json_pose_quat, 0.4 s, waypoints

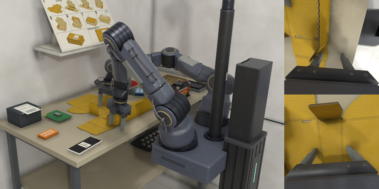R 605 -6 876, 0 13 -99, 100 1 0, 99. L 406 140 885, 16 0 -99, -99 0 -16, 60. Base. Camera -617 1252 1604, 58 -74 -35, -78 -62 2
{"right": {"position": [0.605, -0.006, 0.876], "rotation": [0.048, -0.701, -0.709, -0.048], "gripper": 0.099}, "left": {"position": [0.406, 0.140, 0.885], "rotation": [0.057, -0.703, 0.706, -0.057], "gripper": 0.060}, "base": [0.000, 0.000, 0.000]}

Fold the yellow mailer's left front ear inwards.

{"right": {"position": [0.602, -0.005, 0.864], "rotation": [0.049, -0.701, -0.710, -0.049], "gripper": 0.100}, "left": {"position": [0.429, 0.098, 0.888], "rotation": [0.016, -0.705, 0.709, -0.015]}}
